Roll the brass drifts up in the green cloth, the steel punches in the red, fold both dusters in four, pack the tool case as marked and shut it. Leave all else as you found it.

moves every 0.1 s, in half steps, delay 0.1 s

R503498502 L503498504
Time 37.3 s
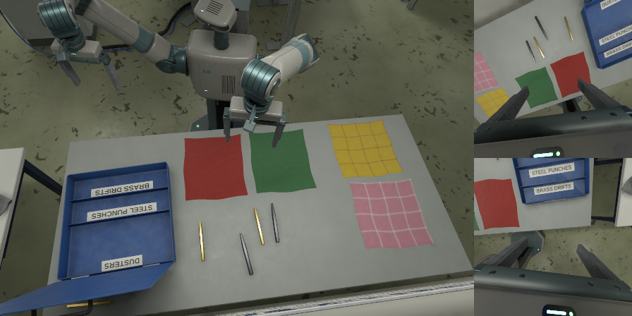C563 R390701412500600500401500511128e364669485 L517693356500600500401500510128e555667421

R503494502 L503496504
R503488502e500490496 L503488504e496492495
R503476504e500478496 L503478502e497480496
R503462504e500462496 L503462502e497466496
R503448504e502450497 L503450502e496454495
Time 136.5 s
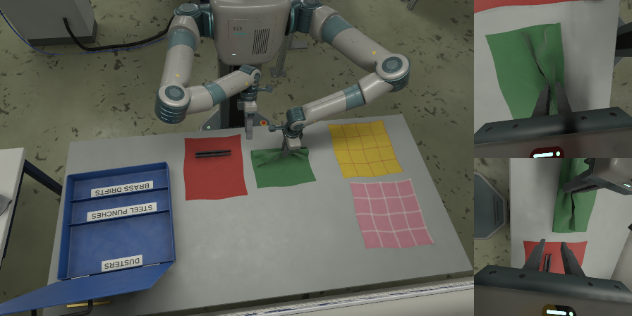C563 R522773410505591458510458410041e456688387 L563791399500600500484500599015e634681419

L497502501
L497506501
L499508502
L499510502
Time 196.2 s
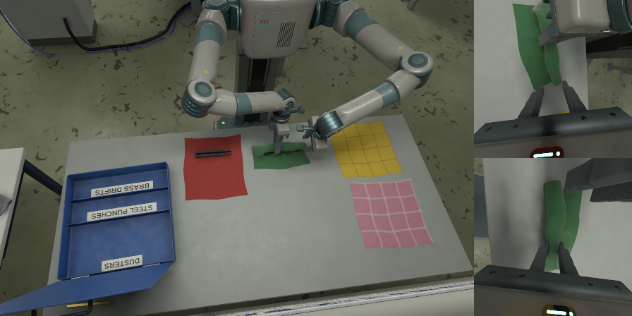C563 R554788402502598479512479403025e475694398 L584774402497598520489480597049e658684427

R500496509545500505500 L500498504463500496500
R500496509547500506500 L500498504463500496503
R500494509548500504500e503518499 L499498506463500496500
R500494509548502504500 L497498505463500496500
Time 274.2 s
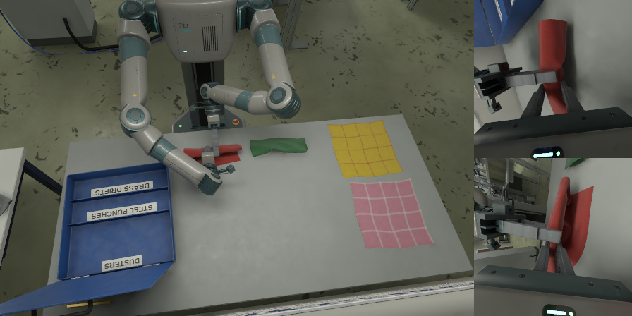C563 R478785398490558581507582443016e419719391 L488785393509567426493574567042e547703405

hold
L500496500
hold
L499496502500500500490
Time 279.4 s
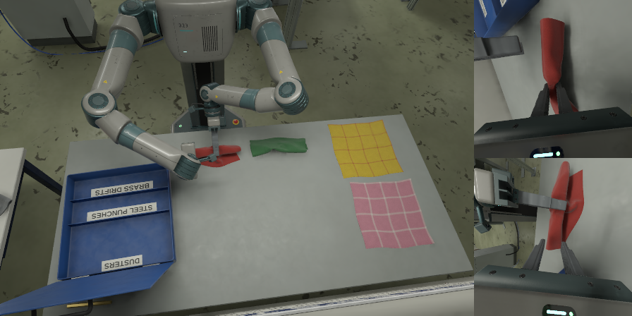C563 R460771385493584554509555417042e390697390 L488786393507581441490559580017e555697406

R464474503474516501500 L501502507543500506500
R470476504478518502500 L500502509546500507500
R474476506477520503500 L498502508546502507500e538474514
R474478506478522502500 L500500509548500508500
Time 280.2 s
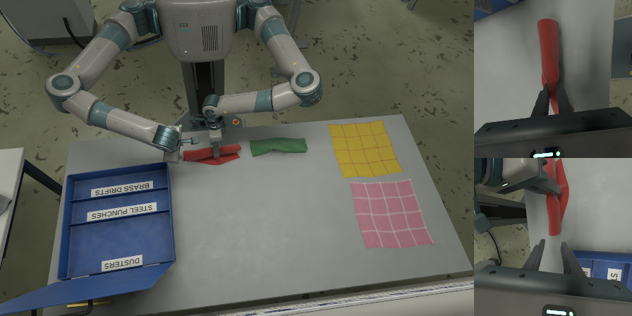C563 R450765386500595531491531405042e372686396 L488788395502599485488515598017e566691410

R474476506477520503500 L499496511548500508500
R474476506477522503500 L499494511546500507500
R476476507477522503500 L499494511546500507500
R474476506480522503500 L497494510546500507500
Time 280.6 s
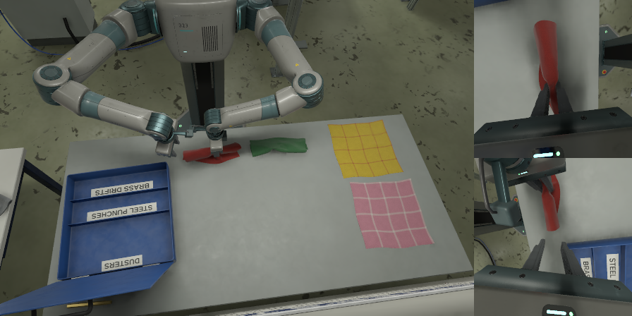C563 R446761386501598520480520404042e365680399 L487788396499599511488489599017e566695410

R474474506480522503500 L500492509549500507500e480536491
R474476506480520503500e468474521 L500492509549500507500
R474474506479522504500 L500492509549500507500
R476474507480522503500 L497490510548500508500
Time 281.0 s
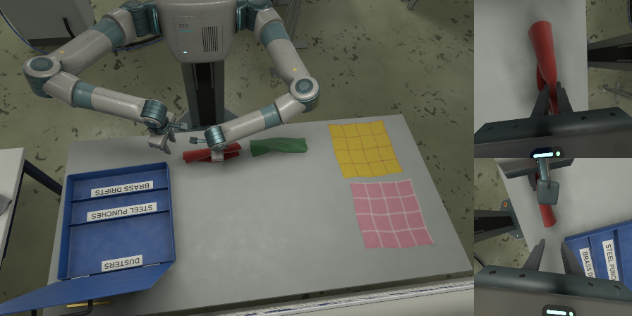C563 R442758387501600509469509405042e360676403 L487787397496593536488464592017e563700409

R479474509485526503500 L498494512548500508500
R482474513490530501500 L498494512548500508500
R484474512495534502500 L499494511549500507500
R486474513499536502500 L499496511549500507500
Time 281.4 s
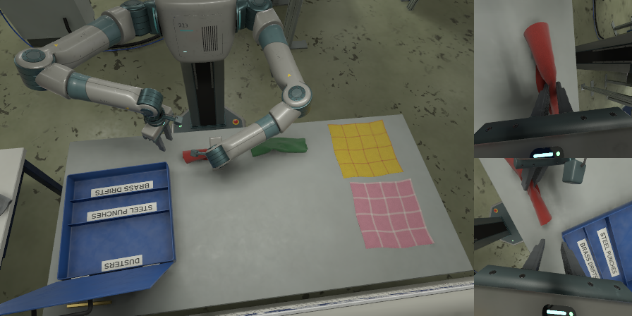C563 R439754388500600501456501410042e356672406 L487787399492581558490441580017e557709407

R489476512500532500500 L499496511544502507500
R490478510500528500500 L500496512536502506500
R493484508500520500500 L501496510525500505500
R496490507
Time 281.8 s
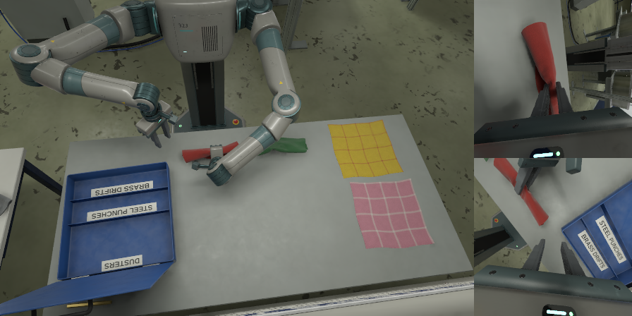C563 R437751389500600500441500419042e355670407 L487787400490565575492424565017e550717407

L503496504506500501500
hold
L501496503
hold
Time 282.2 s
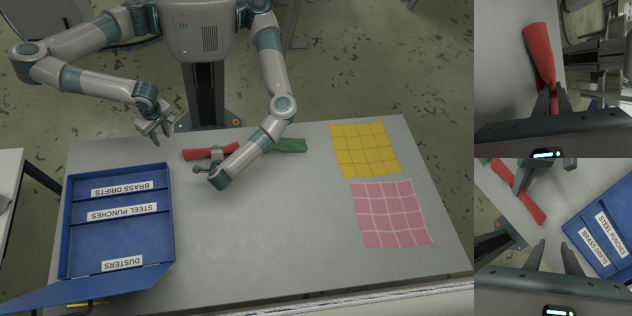C563 R436750389500600500439500421042e354670408 L487787400490562578493421561017e549718407

hold
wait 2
R504498505 L502496501
hold
hold
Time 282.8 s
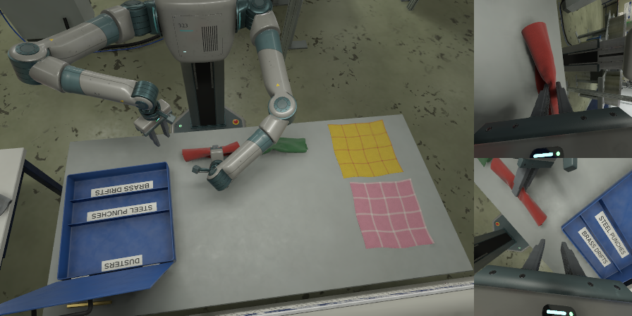C563 R436750390500600500439500421042e355670408 L487787400490562578493421561017e549718407

L503496502
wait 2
L503498504
L502500505498500499500
L501504507
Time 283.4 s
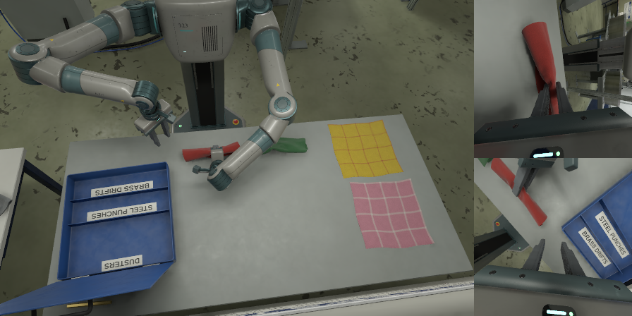C563 R437750390500600500439500421042e355670408 L487787400490562578493421562017e550718407

L500508509496500500500
L501508510496500500500
L501508510494500499500
L501508510494500499500
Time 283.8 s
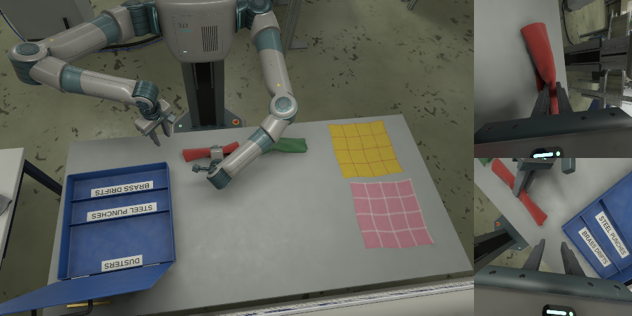C563 R437750390500600500439500421042e355670408 L487788401491564576492423563017e551718407

L501508510494500499500
L500506509496500500500
L501504507496500500500
hold
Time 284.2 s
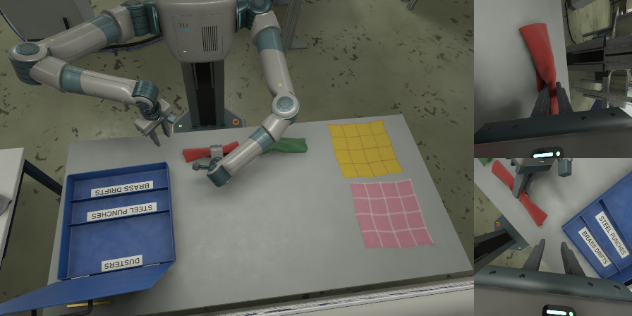C563 R437750390500600500439500421042e355670408 L487790402491566575492425565017e552718407

L501500503497500501500
hold
hold
hold
L503494504500500500510
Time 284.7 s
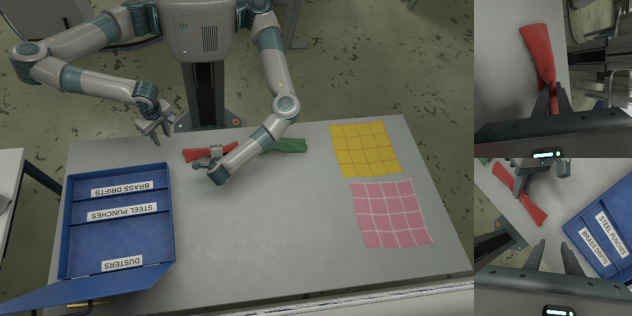C563 R437750390500600500439500421042e355670408 L487790402491567574492426566017e552718407

L502494505500500500507e495494497
L502492505
L501494507500500500505
L501494507
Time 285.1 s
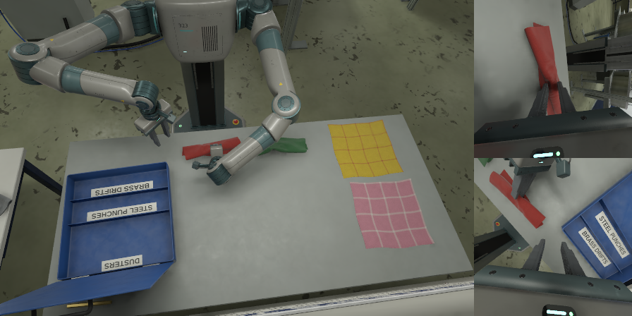C563 R437750390500600500439500421042e355670408 L487790403491567574492426566029e553717407

L501496507500500500505
L502494505
L503494504499500502505
L503494499
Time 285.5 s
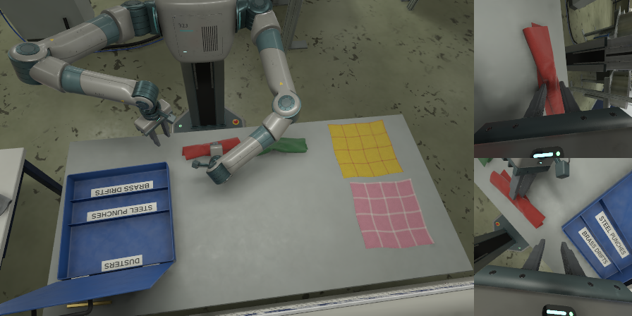C563 R437750390500600500439500421042e355670408 L487789403491567574492426566039e553716407

L503494495500500500503
L502494488
L504494481
L504494477
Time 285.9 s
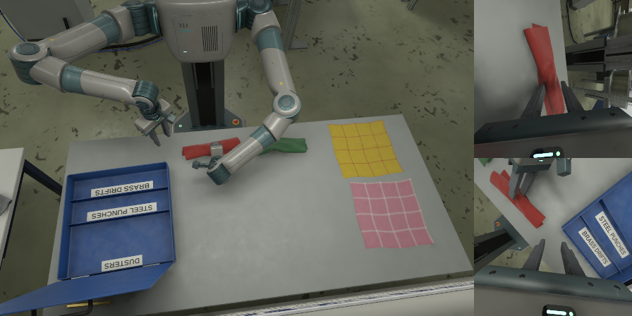C563 R437750390500600500439500421042e355670408 L487788402491567574492426566042e552716407

L506494473
L505494471
L505492466
L507490463
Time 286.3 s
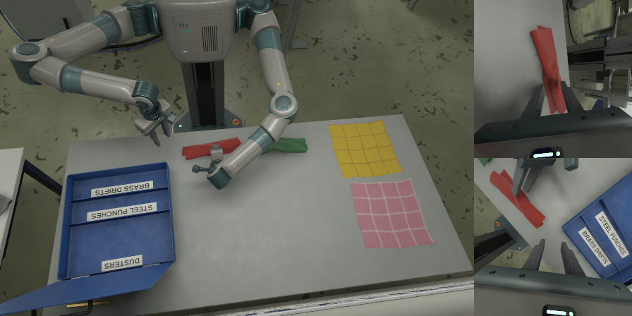C563 R437750390500600500439500421042e355670408 L487788397491567574492425566042e549716406

L505488462
L506480460
L507474458e458488493
L507460458e456480489
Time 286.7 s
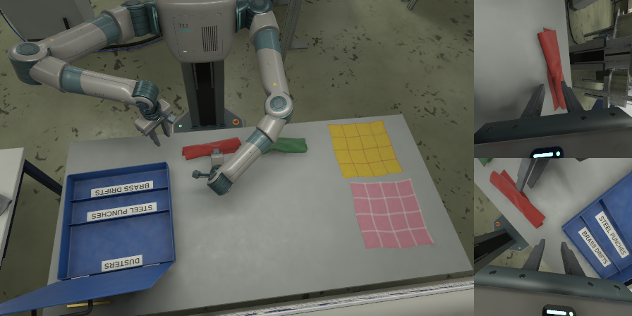C563 R437750390500600500439500421042e355670408 L488785390491567574492425566042e544716405

L506454460e458476493
L505460471
hold
hold
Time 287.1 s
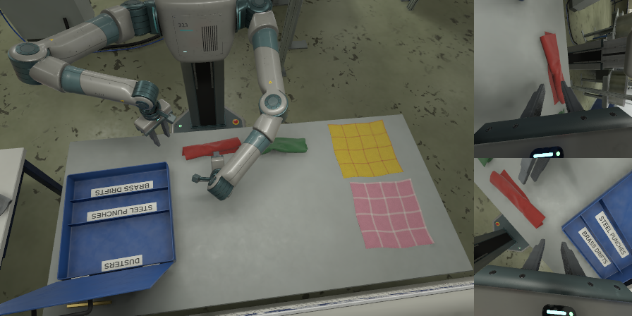C563 R437750390500600500439500421042e355670407 L489780385491567574492426566042e540712404

hold
hold
hold
R516500513500508500500 L506490497494504503500
R529504526500516500500 L511482488484508507500
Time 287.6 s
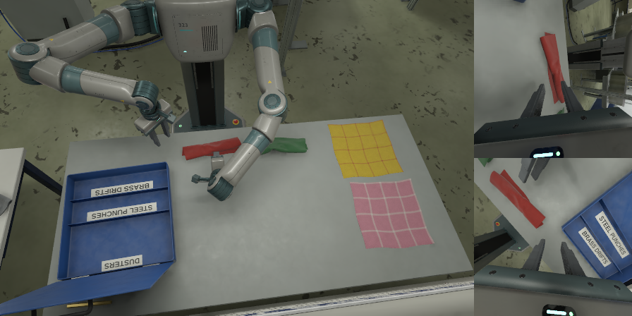C563 R437751390500600500438500421042e355670407 L489779384491567574492426567042e540712404

R552510543499526502500 L518468476474516510500
R567514556499534502500e562488471 L523458467465520513500
R580518563499540502500e579486466 L528452463462524515500
R582518566500542500500e585486467 L529452464459526516497
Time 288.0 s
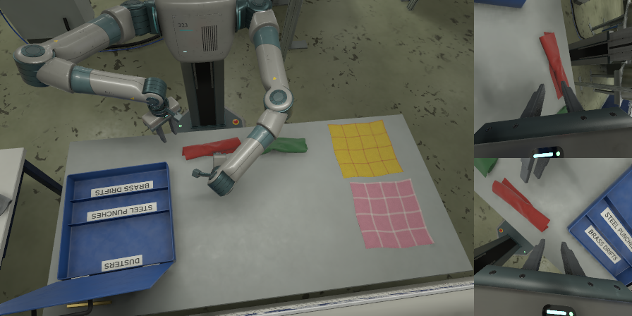C563 R445753397500600500427500432042e363668404 L492774380493577564503437577042e546705404

R582518562500540500500 L530458471462530518500
R579516556500536500500 L531464481466534515500e550448512
R577514547500528500500 L531474490472540514500
R573512541500522500500 L529480493477544512500
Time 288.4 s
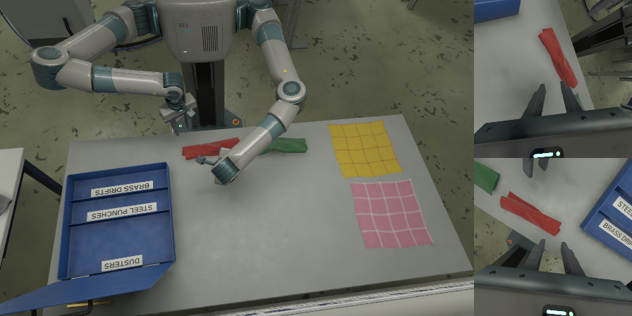C563 R457755405499600500415499448042e377666399 L496769376496587549521453586039e555697406

R572510536501518498500 L529486498480546512500
R571508533501518498500 L527488501482546511500
R572508531501518498500 L529490502481548510500
R572508531500516500500 L529490505481548510500
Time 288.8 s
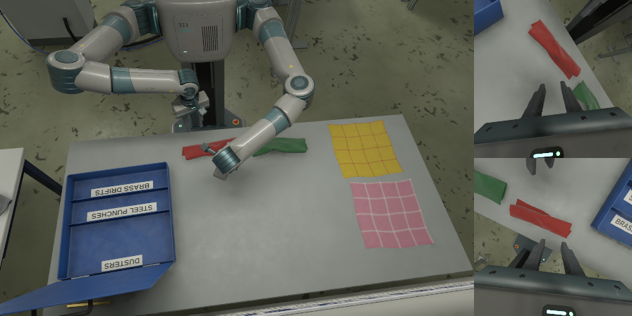C563 R468757410500600500410500456042e389666396 L500767375501592540544463582039e560694408

R574508532500516500500 L529490505480548512500
R574508532498516499500e585498492 L530490508482548513500e541486516
R574508532498516499500e585498495 L530492508482548511500
R573508529498516499500e582498497 L528492507482548511500
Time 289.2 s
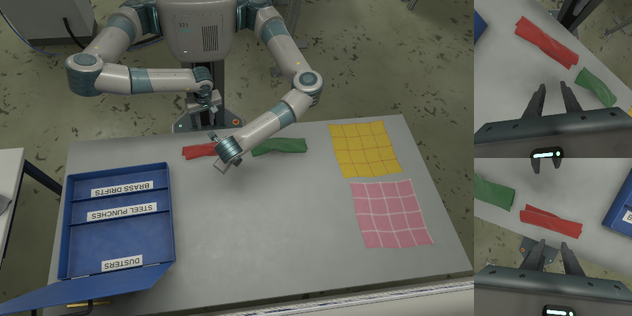C563 R479759414499600500407499464042e402665394 L505766376504595530566475571039e567691410

R570508530500516500500 L528492507481548510500
R570508530501516498500 L527492506481548510500
R572508531501516498500 L527490506481548510500
R572510531501516498500 L527490506482548511500
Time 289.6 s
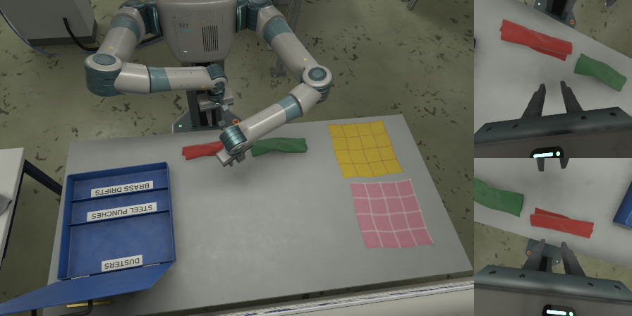C563 R490760418499600500404499472042e414665394 L509765376506598519583485554039e574690414

R572510531500516500500 L527490506482548511500
R570510530500516500500 L527490506482548511500
R570508530498516499500 L526492507481548510500e553496532
R569508529498516499500 L524492506481546510500
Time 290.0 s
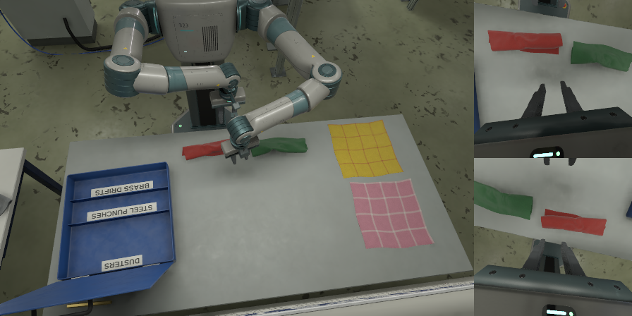C563 R501762422499600500402499481042e427667395 L514764377503600508595494532039e582690418

R559506526498514499500 L519492506483540509500
R546504521501512498500 L513492505487532507500
R529502514e528502507 L507494504
Re514500503
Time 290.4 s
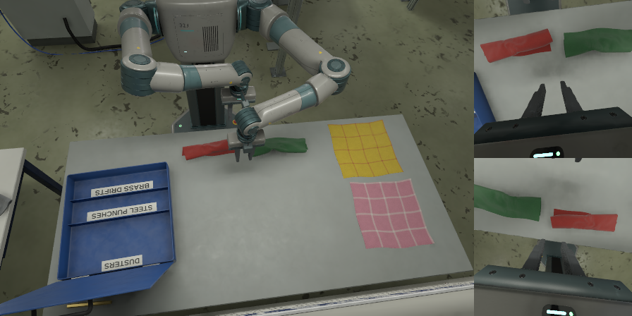C563 R510763426499600500401499487042e435668397 L517763377500600500599500514039e588689422

L499498502500504500500
R499498502498500499500 L498498503500502500500
L498498503
hold
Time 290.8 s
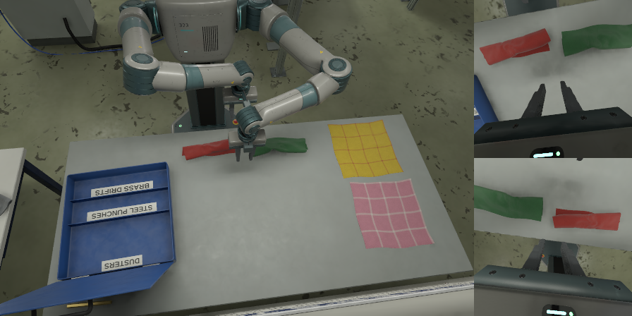C563 R511763426500600500401500488042e436667397 L517763377500600500599500512039e589689422

hold
B500504500
B501510500
B501518500
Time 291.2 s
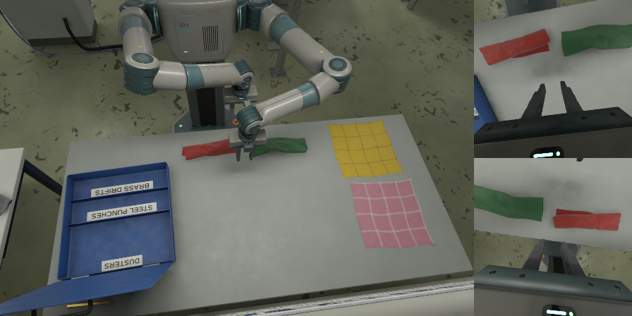C563 R512763426500600500401500488042e438667397 L518763378500600500599500512039e590689422

B501525500
B502532500
R503500504 B502539500
B503545500
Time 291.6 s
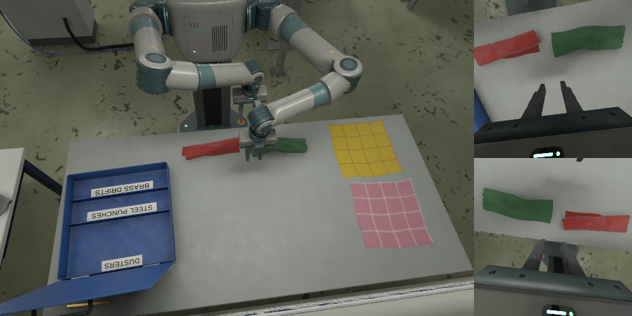C563 R524763427500600500401500488042e450667398 L530763378500600500599500512039e603689423

B503551499
B503556499
B503560500
B503564500
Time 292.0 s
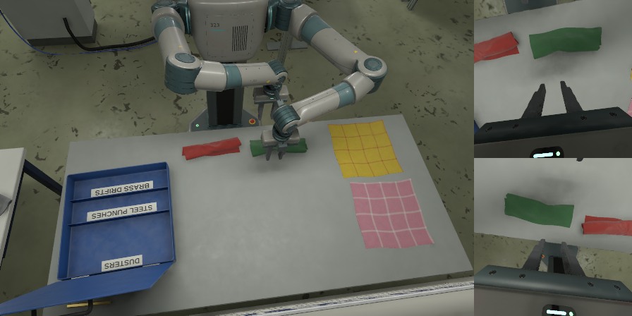C563 R547763428500600500401500488042e473667400 L553763379500600500599500512039e625689424

B504568500
R499498502 B504571500
B504572500
B504572500
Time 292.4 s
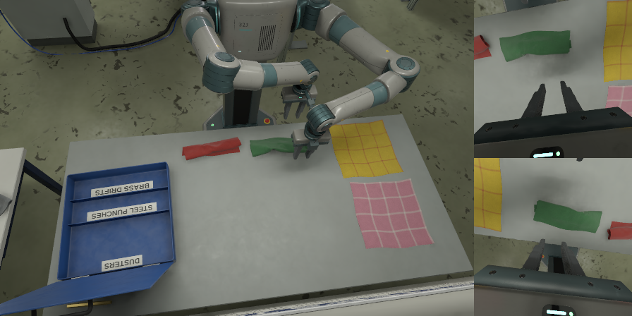C563 R576763430500600500401500488042e501667401 L582763381500600500599500512039e654689426

B504573500
B504572500
B504571500
B504569500
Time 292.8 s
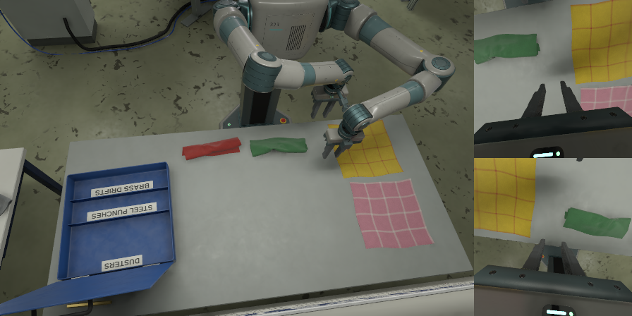C563 R605763431500600500401500488042e531667403 L611763383499600500599501512039e683689428

B504566500
B503562499
B503558500
B503553500
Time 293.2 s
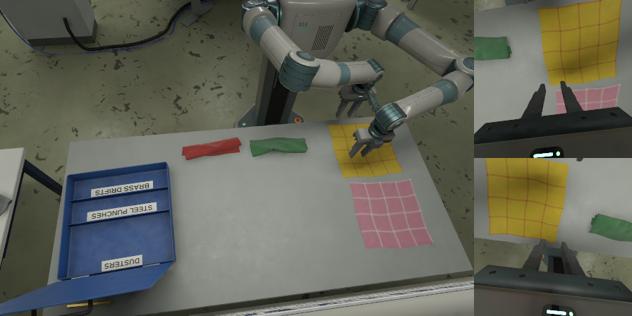C563 R631763433500600500401500488042e557667405 L637763384499600500599501512039e709689429

B503547500
B502541500
B502535500
B501528500
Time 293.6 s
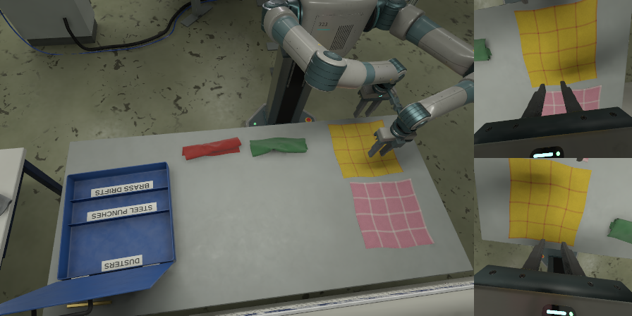C563 R649763434500600500401500488042e574667406 L655763385499600500599501512039e727689430

B501521500
B501513500
B501506500
hold
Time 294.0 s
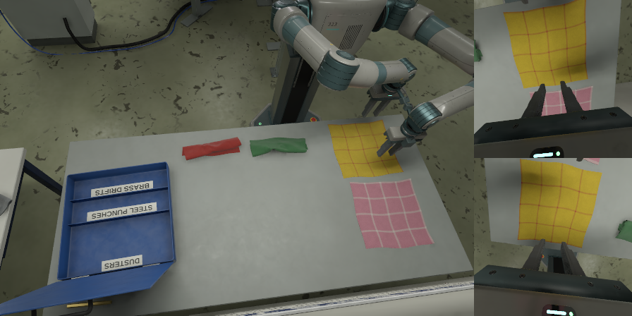C563 R655763434500600500401500488042e581667406 L661763386499600500599501512039e733689430

hold
hold
hold
hold
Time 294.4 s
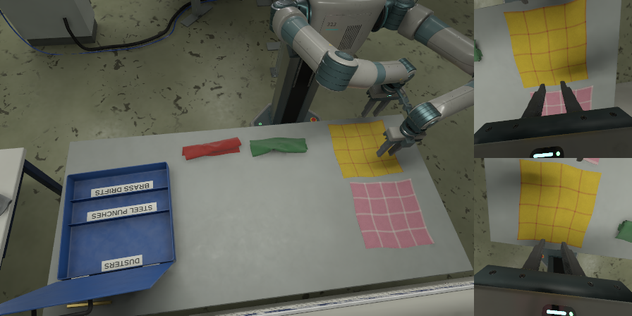C563 R655763434500600500401500488042e581667406 L661763386500600500599500512039e733689431

hold
hold
hold
R497516501 L497516501
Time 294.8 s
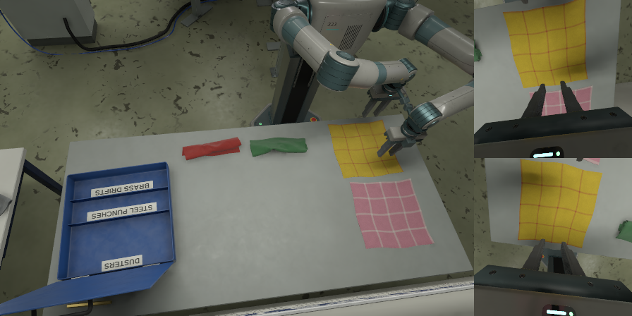C563 R655763434500600500401500488042e581667406 L661763386500600500599500512039e733689431

R499536502 L499536502
R500564500 L499564502
R501586498 L498584499
R501598498 L498598499
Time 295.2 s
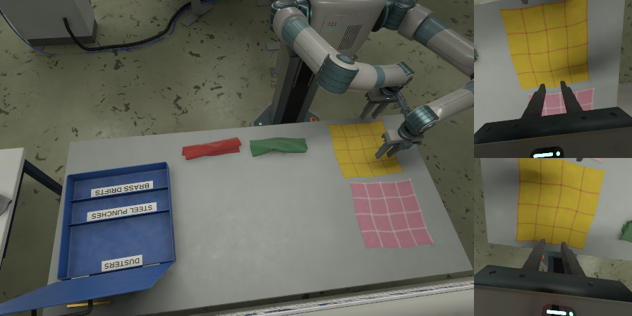C563 R655770434500600500401500488042e582672405 L661770386499600500599501512039e733694430

R500604500 L497604501
R500600500e518568492 L497600501e489554491
R500590500e515560494 L497590501
R498574499e509548496 L497572501
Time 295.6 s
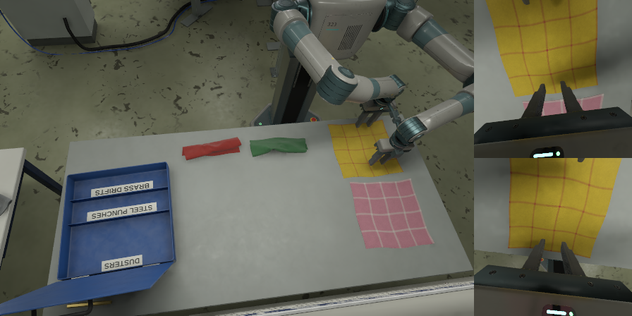C563 R656786433500600500401500488042e586682404 L661786385500600500599500512039e732702429

R499556502 L498556503
R498538503 L499538502
R498526503 L498526503
hold
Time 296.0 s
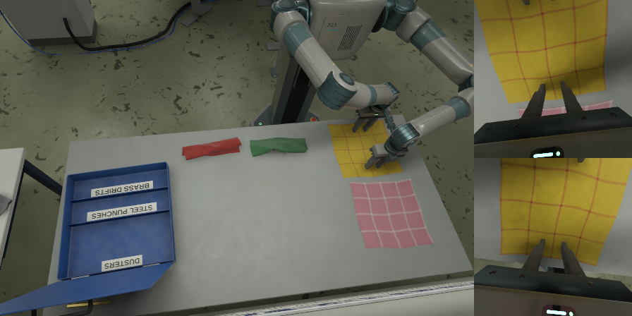C563 R656794433500600500401500488042e587687404 L661794385500600500599500512039e731706429

R497506501
hold
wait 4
R496498500 L496498500
hold
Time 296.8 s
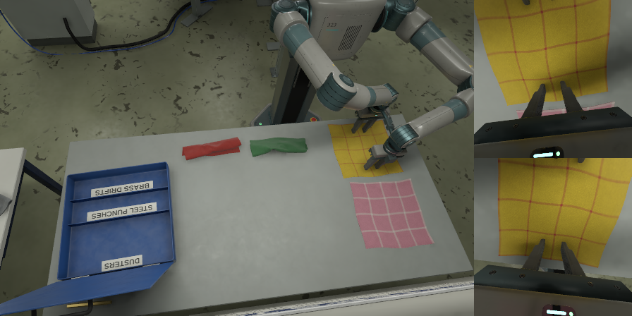C563 R656795433500600500401500488042e587688403 L661795385500600500599500512039e731707429

hold
R495498502 L496498503
hold
hold
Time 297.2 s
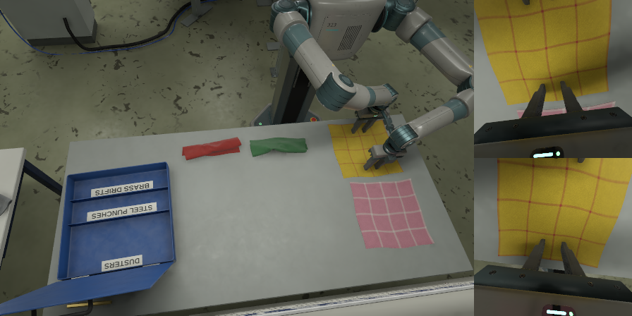C563 R655795433500600500401500488042e587688403 L661795385500600500599500512039e731707429

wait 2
R499502502 L497502501
R499506502 L497504501
R499508502 L497508501
R499508502500500500497 L499508502
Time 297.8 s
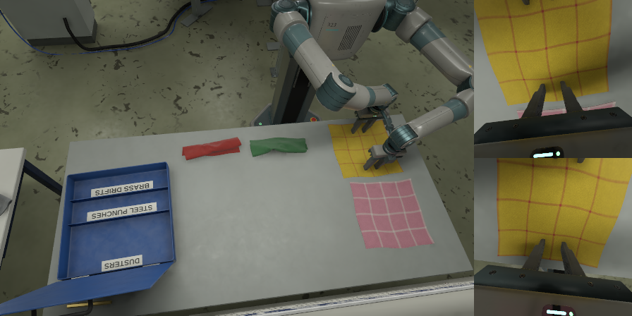C563 R655795433500600500401500488042e587688403 L661795385500600500599500512039e731707429

hold
R497506501500500500497 L499508502500500500496
L499506502
R497504501
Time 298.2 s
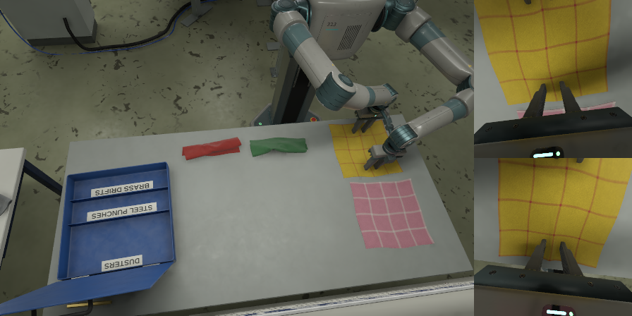C563 R655795433500600499401500488036e587688403 L661795385500600500599500512036e731707429

hold
R497504501500500500496 L499504502500500500496
hold
hold
R497502501
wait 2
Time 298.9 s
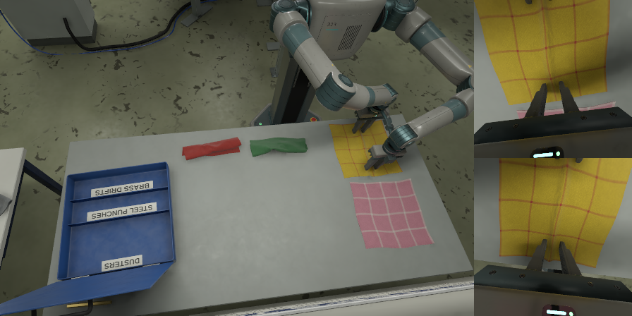C563 R655795433500600499401500488032e587688403 L661795385500600500599500512032e731707429

R496504503
hold
hold
hold
L499506502
hold
hold
L499504502
hold
hold
hold
L499506502
hold
hold
L499504502
hold
hold
hold
L499506502
hold
hold
L499504502
hold
hold
L499506502
hold
hold
L499504502
hold
hold
L499506502
hold
hold
L499504502
hold
hold
L499506502
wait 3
L499504502
hold
hold
L499506502
R497504501502500501495 L499506502500500500496
hold
hold
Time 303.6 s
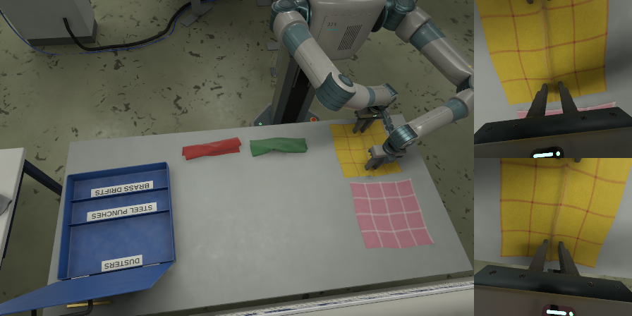C563 R655795433500600500401500488027e587688403 L661795385500600500599500512028e731708429

L498504503
R497504501500500500497 L498504503500500500496
R497504501500500500497
L499506502
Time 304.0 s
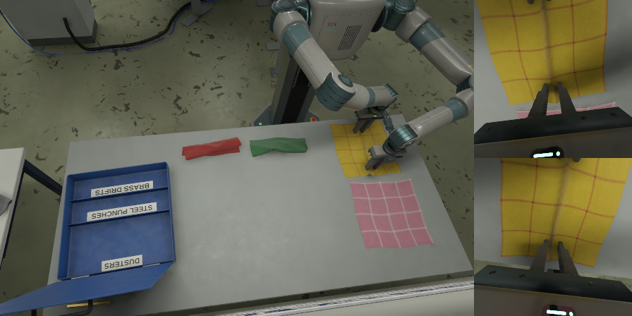C563 R655795433500600500401500488024e587688403 L661795385500600500599500512024e731708429

hold
hold
hold
hold
hold
hold
hold
hold
hold
hold
hold
L498504503
hold
hold
L499506502
hold
R497502501
hold
R497504501
hold
hold
hold
hold
hold
hold
hold
hold
hold
hold
hold
hold
L499504502
hold
hold
L498506503
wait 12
R497502501500500500495 L499504502501500498496
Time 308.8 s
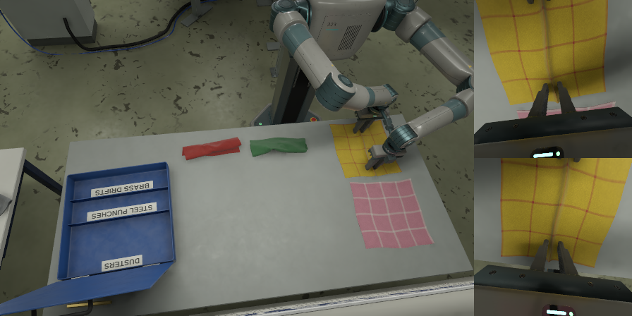C563 R655795433500600500401500488024e586688403 L661795385500600499599500512024e731708429

hold
R497504501 L497506501
hold
R496504503500500500496 L499506502500500500496
